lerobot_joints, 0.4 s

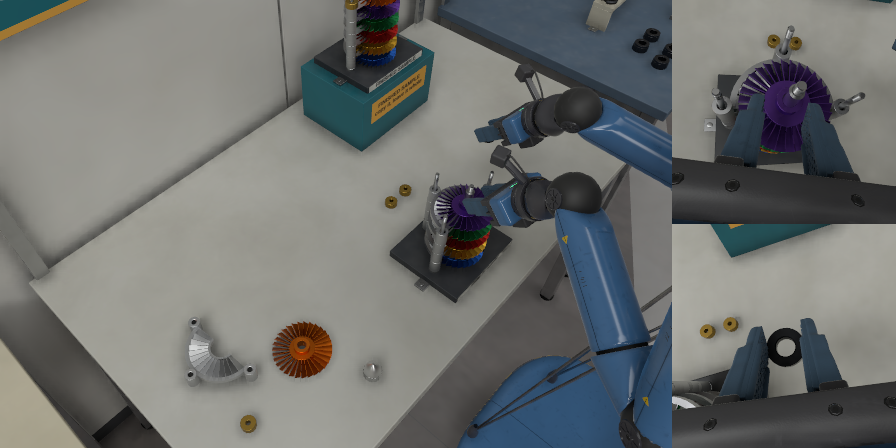R joints -22 -10 119 -22 -71 -150, 502 -129 189, 70 -10 -71, -14 -99 0, 31. L joints -36 -22 133 -16 -69 -152, 402 53 208, 68 -18 -71, -18 -98 8, 35. Torso joints 775. Base. Camera 116 724 1004, 43 -45 -78, -73 -69 -1
{"right_j1.pos": -22.3, "right_j2.pos": -9.5, "right_j3.pos": 119.3, "right_j4.pos": -22.2, "right_j5.pos": -70.6, "right_j6.pos": -149.9, "right_grip.pos": 32, "left_j1.pos": -35.9, "left_j2.pos": -22.0, "left_j3.pos": 132.7, "left_j4.pos": -16.0, "left_j5.pos": -68.5, "left_j6.pos": -152.4, "left_grip.pos": 37, "t1.pos": 775.1, "forward.pos": 0.0, "left.pos": 0.0, "turn_left.pos": 0.0}

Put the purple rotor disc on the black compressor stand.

{"right_j1.pos": -31.0, "right_j2.pos": -9.1, "right_j3.pos": 126.9, "right_j4.pos": -19.5, "right_j5.pos": -77.0, "right_j6.pos": -155.5, "right_grip.pos": 22, "left_j1.pos": -23.2, "left_j2.pos": -24.4, "left_j3.pos": 137.0, "left_j4.pos": -10.1, "left_j5.pos": -68.6, "left_j6.pos": -120.2, "left_grip.pos": 37, "t1.pos": 775.1, "forward.pos": -0.1, "left.pos": 0.0, "turn_left.pos": 0.0}
